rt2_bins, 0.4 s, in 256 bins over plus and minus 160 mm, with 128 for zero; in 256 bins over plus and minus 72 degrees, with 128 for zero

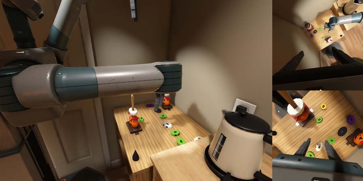R 672 -38 149, -9 13 -99, 82 57 0, 64. L 612 180 713, 6 -3 -100, -48 -88 0, 128. Base. Camera 253 -659 577, 36 85 -38, 92 -40 -3

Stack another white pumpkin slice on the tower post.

0 159 110 72 136 132 106 127 128 128 128 128 128 128 0 128 128 128
